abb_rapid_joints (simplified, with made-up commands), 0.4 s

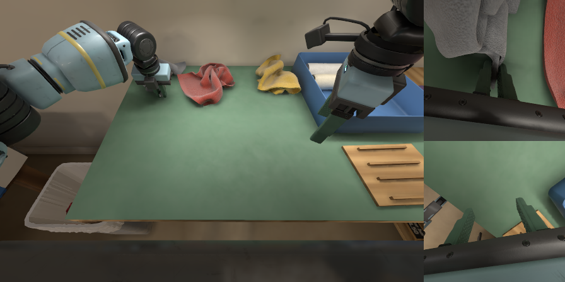R joints 136 52 -82 121 107 -102 12, 426 -220 163, 0 0 -100, 86 -51 0, 70. L joints 119 24 -88 62 78 -78 39, 704 190 14, 24 0 -97, -1 -100 0, 12. Torso joints 311. Base. Head 0 55. Camera 215 0 401, 57 0 -82, 0 -100 0
T_ROB_R: MoveAbsJ [136.3,51.5,-81.6,120.5,106.7,-101.7,12.1], v10, fine, tool0;
T_ROB_R: g_MoveTo 69.8;
T_ROB_L: MoveAbsJ [119.3,23.7,-87.9,62.4,77.8,-77.9,39.1], v10, fine, tool0;
T_ROB_L: g_MoveTo 11.5;
Set_torso [311.4];
Set_base [0.0,0.0,0.0];
Set_head [0.0,55.0];

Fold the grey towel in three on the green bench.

T_ROB_R: MoveAbsJ [136.3,51.4,-81.6,120.4,106.7,-101.7,12.1], v10, fine, tool0;
T_ROB_L: MoveAbsJ [119.2,23.4,-87.9,61.4,77.9,-78.0,38.7], v10, fine, tool0;
T_ROB_L: g_MoveTo 5.4;
Set_base [0.0,-0.1,0.0];
Set_head [-0.1,55.0];
